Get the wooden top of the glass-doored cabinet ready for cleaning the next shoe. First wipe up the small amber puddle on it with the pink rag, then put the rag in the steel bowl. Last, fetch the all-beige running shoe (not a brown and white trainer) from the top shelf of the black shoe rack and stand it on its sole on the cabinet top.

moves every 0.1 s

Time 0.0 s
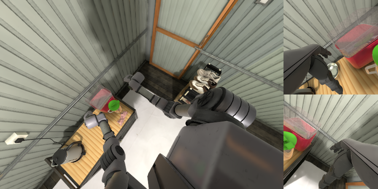C569 R473698350500600500418500558096t515488623i526605624m505606625r484606622l460602603e550650280 L396719282500600500582500442096t515512623i526395624m505394625r484394622l460398603e468633219 E445569

hold
L498499495500499500500t500497501i500503501m500504500r500504500l501503501
L494498486500498500500t500493501i499507501m500507500r501507500l501505503
L489496473500497500500t500490501i499510501m500510500r501510500l502507503
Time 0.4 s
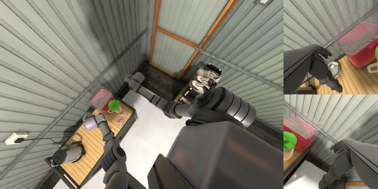C569 R473698350500600500418500558096t515488623i526605624m505606625r484606622l460602603e550650280 L394718277500600500583500444093t515507624i525400626m505399625r484399622l461402605e469634217 E445569

L485493461500495500500t500494500i499510500m500510500r501510500l501506503
L486492453500494500500t500495500i500503500m500505500r500505500l501505502
L489491450500493500500t500499500i500499500m500501500r500504500
L495491449499492500500t500489501i500504500m500502500
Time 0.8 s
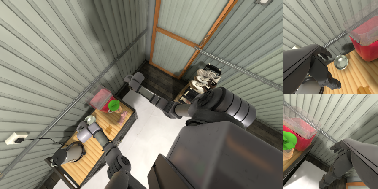C569 R473698350500600500418500558096t515488623i526605624m505606625r484606622l460602603e550650280 L388714257500600501588500453081t515501624i525405626m505406625r485407622l462408608e474643205 E445569

L501491447499492500500t500498500i500501500
L509491448500492500500t500496500i500501500m500502500
L515491449500491500500t500503500i500499500l500502501
L520492452499491500500t500502500i500501500
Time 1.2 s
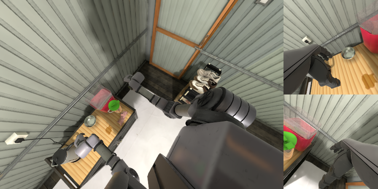C569 R473698350500600500418500558096t515488623i526605624m505606625r484606622l460602603e550650280 L393710234500600500593500464075t515498625i525407626m505408625r485408622l463408608e485650190 E445569

L525493453499491500500l500501501
L528493456500492500500l500499500
L528493456500492500500
L529493454500492500500
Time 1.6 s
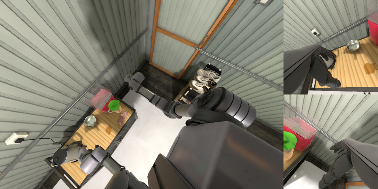C569 R473698350500600500418500558096t515488623i526605624m505606625r484606622l460602603e550650280 L405707214499600500597501477076t515499625i525408626m505408625r485408622l463408608e500652174 E445569

L529493456499492499500
L529493456499491499500
L528493456500492500500
L528494456500492500500
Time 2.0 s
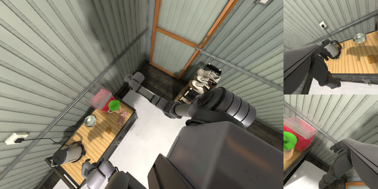C569 R473698350500600500418500558096t515488623i526605624m505606625r484606622l460602603e550650280 L417704196500600500599500488076t515499625i525408626m505408625r485408622l462408608e513649157 E445569

L527494458500492500500
L522495466500493500500
L517496474499495500500
L509498486
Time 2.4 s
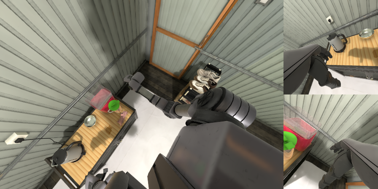C569 R473698350500600500418500558096t515488623i526605624m505606625r484606622l460602603e550650280 L426701181499600500600501498076t515499625i525408626m505408625r485408622l462408608e522642142 E445569

L503499495500499499500
hold
L500500501500500500500
hold
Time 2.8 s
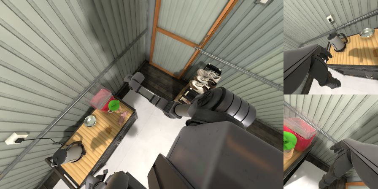C569 R473698350500600500418500558096t515488623i526605624m505606625r484606622l460602603e550650280 L427701180500600500600500499076t515499625i525408626m505408625r485408622l462408608e523641140 E445569

hold
B502496496
B506487485
B511475471
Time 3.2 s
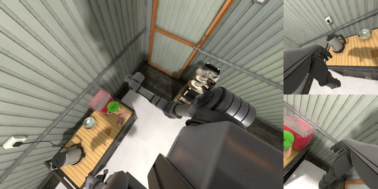C569 R473698350500600500418500558096t515488623i526605624m505606625r484606622l460602603e549650279 L427701179500600500600500499076t515499625i525408626m505408625r485408622l462408608e523641139 E445569

B516462458
B519453448
B521447442
B522444439
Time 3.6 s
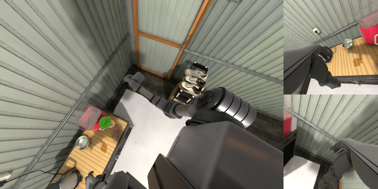C569 R473698350500600500418500558096t515488623i526605624m505606625r484606622l460602603e548650277 L427701179500600500600500499076t515499625i525408626m505408625r485408622l462408608e524641137 E445569

B522444439
B520449444
L500500497 B518456451
B514466462
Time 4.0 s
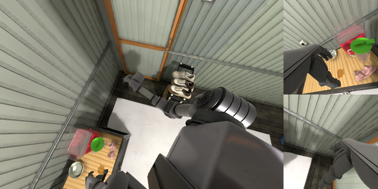C569 R473698351500600500418500558096t515488623i526605624m505606625r484606622l460602603e549650278 L427701180500600500600500499076t515499625i525408626m505408625r485408622l462408608e523641138 E445569

B509478475
B504491489
hold
hold
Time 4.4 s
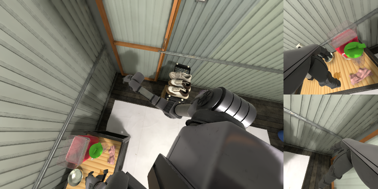C569 R473698350500600500418500558096t515488623i526605624m505606625r484606622l460602603e550650281 L427701179500600500600500499076t515499625i525408626m505408625r485408622l462408608e523641140 E445569

hold
hold
hold
hold
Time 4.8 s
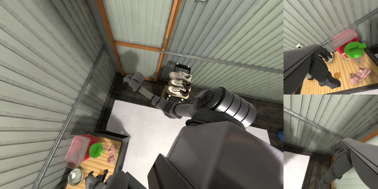C569 R473698350500600500418500558096t515488623i526605624m505606625r484606622l460602603e550650280 L427701180500600500600500499076t515499625i525408626m505408625r485408622l462408608e523641140 E445569

R500502500 L500502500
R500506500e500506500 L500506500e500506500
R500512500e500513500 L500512500e500513500
R500516500e500518500 L500516500e500518500
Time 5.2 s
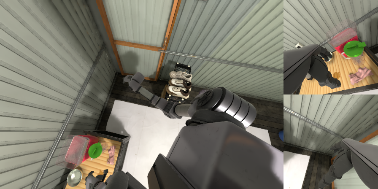C569 R473698350500600500418500558096t515488623i526605624m505606625r484606622l460602603e550649280 L427701180500600500600500499076t515499625i525408626m505408625r485408622l462408608e522640140 E445569

R500520500e500520500 L500520500e500520500
R500524500e500521500 L500524500e500521501
R500526500e500521500 L500526500e500521501
R500523500e500520500 L500523500e500521501
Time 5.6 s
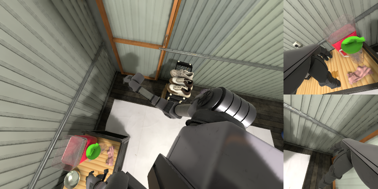C569 R473700350500600500418500558096t515488623i526605624m505606625r484606622l460602603e550649280 L427703180500600500600500499076t515499625i525408626m505408625r485408622l462408608e522640140 E445569

R500520500e500521500 L500520500e500520500
R500519500e500520500 L500519500e500520500
R500521500e500521500 L500521500e500521500
R500520500e500520500 L500521500e500520500
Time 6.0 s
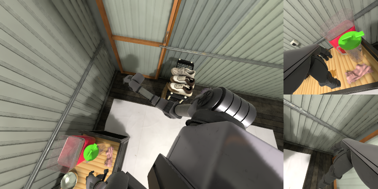C569 R473700350500600500418500558096t515488623i526605624m505606625r484606622l460602603e550649280 L427703180500600500600500499076t515499625i525408626m505408625r485408622l462408608e522640141 E445569

R500519500e500520500 L500520500e500520500
R500520500e500520500 L500520500e500520500
R500520500e500520500 L500519500e500520500
R500519500e500520500 L500519500e500520500
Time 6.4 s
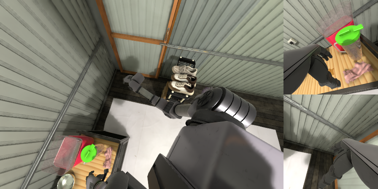C569 R473700350500600500418500558096t515488623i526605624m505606625r484606622l460602603e550650280 L427703180500600500600500499076t515499625i525408626m505408625r485408622l462408608e522641141 E445569

R500519500e500520500 L500519500e500520500
R500520500e500521500 L500520500e500520500
R500519500e500520500 L500519500e500520500
R500520500e500521500 L500520500e500520500
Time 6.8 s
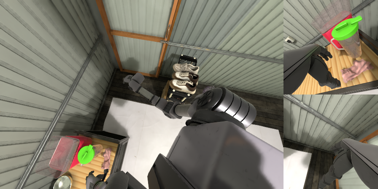C569 R473700350500600500418500558096t515488623i526605624m505606625r484606622l460602603e550650280 L427703180500600500600500499076t515499625i525408626m505408625r485408622l462408608e522641141 E445569

R500521500e500520500 L500521500e500520500
R500520500e500520500 L500521500e500520500
R500519500e500520500 L500519500e500520500
R500520500e500521500 L500519500e500520500
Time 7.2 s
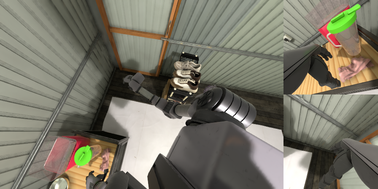C569 R473700350500600500418500558096t515488623i526605624m505606625r484606622l460602603e550649280 L427703180500600500600500499076t515499625i525408626m505408625r485408622l462408608e522640141 E445569

R500520500e500520500 L500520500e500520500
R500519500e500520500 L500519500e500520500
R500516500e500520500 L500516500e500520499
R500512500e500518501 L500513500e500518498
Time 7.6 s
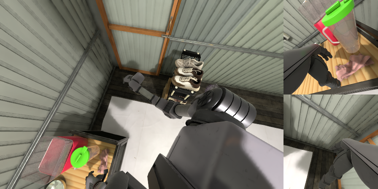C569 R473699350500600500418500558096t515488623i526605624m505606625r484606622l460602603e550650280 L427702180500600500600500499076t515499625i525408626m505408625r485408622l462408608e522641140 E445569

R500507500e500511501 L500507500e500510499
L500503500
hold
hold
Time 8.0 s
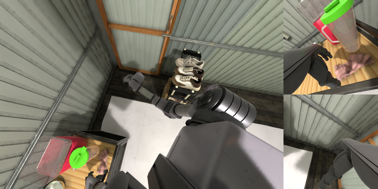C569 R473698350500600500418500558096t515488623i526605624m505606625r484606622l460602603e550650280 L427701180500600500600500499076t515499625i525408626m505408625r485408622l462408608e523641140 E445569

hold
R500501500 L498506507t500501500i500499500m500501500
L497513515t500497500i500503500m500504500r500504500l501503501
L495521523m500505500
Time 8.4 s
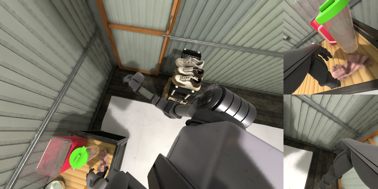C569 R473698350500600500418500558096t515488623i526605624m505606625r484606622l460602603e550650280 L426705184500600500600500499074t515498625i525409626m505410625r485410622l463410609e522643145 E445569

L494526526
L495526520t500501500i500499500m500501500l500502501
L497524512t500492500i500504500m500502500r500501500
L499523506t500500499i500500499m500501500
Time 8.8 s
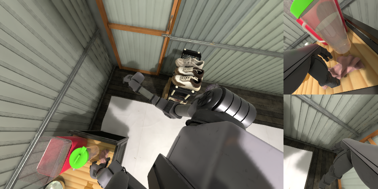C569 R473698350500600500418500558096t515488623i526605624m505606625r484606622l460602603e550650280 L424716192500600500600500499066t515494625i524412626m505413625r486412622l463412610e520647156 E445569

L500522503t500499500i500499500
L500520501t500501500i500500499m500499500
L500517500i500501500
L500510499i500502500
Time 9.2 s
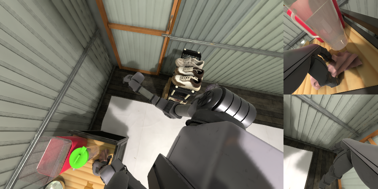C569 R473698350500600500418500558096t515488623i526605624m505606625r484606622l460602603e550650280 L424724192500600500600500499067t515494625i524412625m505413625r486412622l464413610e517648158 E445569

hold
hold
L501500499i500502500m500502500r500502500
L501499499t500495500i499505500m500505500r500505500l501503500
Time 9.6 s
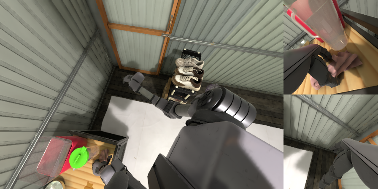C569 R473698350500600500418500558096t515488623i526605624m505606625r484606622l460602603e550650280 L424724192500600500600500499065t515494625i524413625m505414625r486413622l464413610e517648157 E445569

Ll501503500
L500499500t500496500i499505500m500505500r500505500l500502499
Lt500496500i500505500m500505500r500505500
Lt500496500i500505500m500505500r500505500
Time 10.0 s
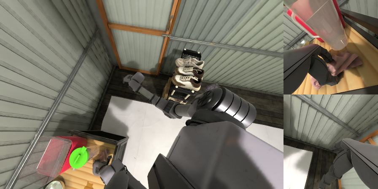C569 R473698350500600500418500558096t515488623i526605624m505606625r484606622l460602603e550650280 L424724192500600500600500499053t515489625i523420625m505421625r486420622l464417610e517648157 E445569

Lt500496500i500505500m500505500r500505500l500502499
L500499500t500496500i500505500m500505500r500505500l501505500
L500498500t500496500i500505500m500504500r500505500l501506500
L500497500t500496500i500505500m500504500r500505500l501506500
